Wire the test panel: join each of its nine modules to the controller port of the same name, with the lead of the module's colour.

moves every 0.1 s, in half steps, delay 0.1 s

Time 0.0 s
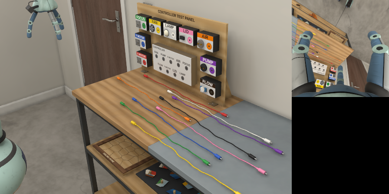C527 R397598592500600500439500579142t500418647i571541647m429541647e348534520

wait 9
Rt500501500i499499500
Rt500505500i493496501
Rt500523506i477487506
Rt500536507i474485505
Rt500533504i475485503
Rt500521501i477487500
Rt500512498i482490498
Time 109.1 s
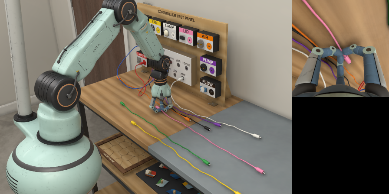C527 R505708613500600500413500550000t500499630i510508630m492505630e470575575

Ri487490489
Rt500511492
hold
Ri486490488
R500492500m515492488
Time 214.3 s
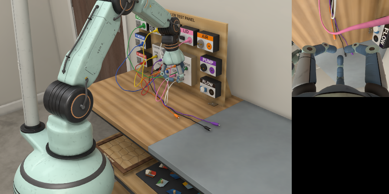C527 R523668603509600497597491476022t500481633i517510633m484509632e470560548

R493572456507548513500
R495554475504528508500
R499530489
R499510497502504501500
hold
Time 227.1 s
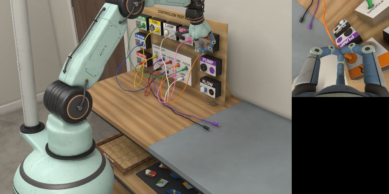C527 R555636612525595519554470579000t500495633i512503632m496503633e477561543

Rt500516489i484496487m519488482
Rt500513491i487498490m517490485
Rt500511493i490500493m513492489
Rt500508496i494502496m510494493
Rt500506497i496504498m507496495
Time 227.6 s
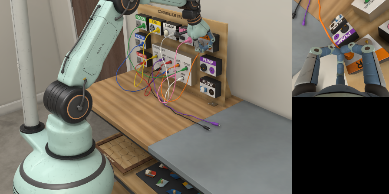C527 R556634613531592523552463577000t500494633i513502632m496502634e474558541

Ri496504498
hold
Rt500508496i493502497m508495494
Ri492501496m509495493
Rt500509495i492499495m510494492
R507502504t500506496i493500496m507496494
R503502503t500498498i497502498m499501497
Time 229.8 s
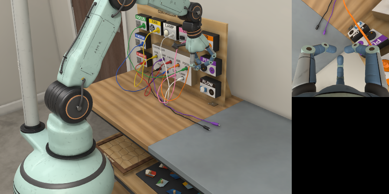C527 R550647591520597512566477572022t500481633i516510633m483509633e473553534

R509592432490516518500
R511592432490516518500
R510594434492516518500
R508584448493512515500
R504564468495508509500
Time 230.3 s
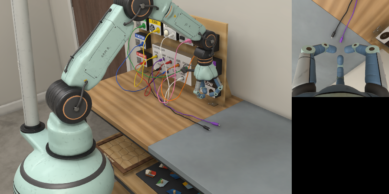C527 R552673572504600502578495562022t500481633i517510633m483509633e486563535

R501540484
R502516494
R500502500500500500500
hold
R500500500
hold
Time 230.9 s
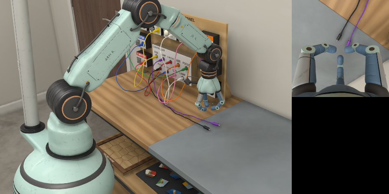C527 R552683568500600500581500559022t500481633i517510633m483509633e491568535

R499504502
R494522506500498500500
R488546511500494500500
R483572514500492500500
R482584517500492500500
R488574511500494500500
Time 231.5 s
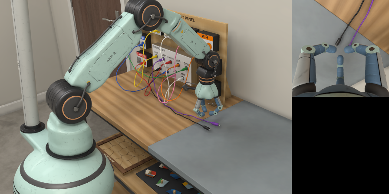C527 R550692570500600500578500562022t500481633i516510633m483509633e493572538

R497556503
R500540500
R500526500
R500514500
R500506500
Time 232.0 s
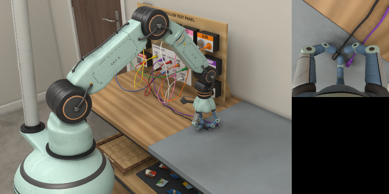C527 R548707571500600500577500564022t500481633i517510633m483509633e497580542

hold
Rm500501500
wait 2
Rt500505500i496497500m504498500
R500502500
Ri496497500
Rt500499500i496497500m500500501
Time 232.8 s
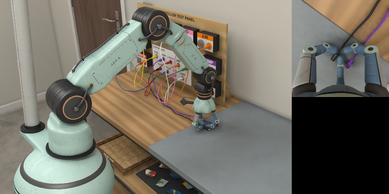C527 R548707571500600500577500564018t500483632i515509633m485509632e497581542

Ri496498500m499500500
Ri496498500
Ri496498500
Ri496498500
Ri496498500
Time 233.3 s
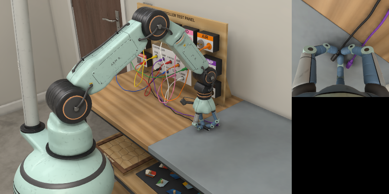C527 R548707571500600500577500564012t500484632i509505632m486508632e497581542

Ri496498500
Ri496498500
Ri496497500
Ri500499500
Rt500508496i491494492m510494494
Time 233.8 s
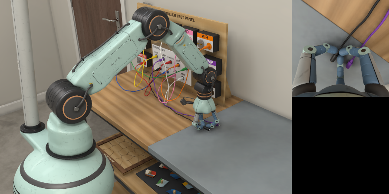C527 R548707571500600500577500564009t500483632i503502632m486508632e497581542

Rt500516490i483490482m519489485
Rt500519486i479487475m523487479
Rt500515490i482489482m516491486
Rt500511493i485491486m514493489
Rt500510494i485492487
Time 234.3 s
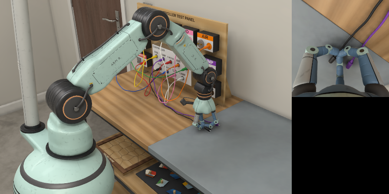C527 R548708571500600500577500564000t500490629i500500629m491503629e497581542

hold
Rm515493489
Rt500511493i485491486
hold
Ri484491485m516493488
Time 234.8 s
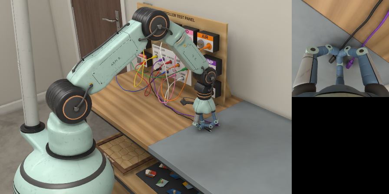C527 R548708571500600500577500564000t500490631i500500630m491504630e497581542

R500488500
R498472499t500512492
R482456498499492496500
R459450496498480493500
R431456493499468491500t500498502i501501502m503500502
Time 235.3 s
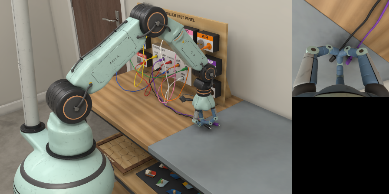C527 R547702571501600500575499566000t500490631i500500631m491504630e495576541

R406470492500456487500
R395482494500450485500m504499501
R391488501501446484500m505497499
R402490518503444484500m506497499
R419492538507444485500m506496499
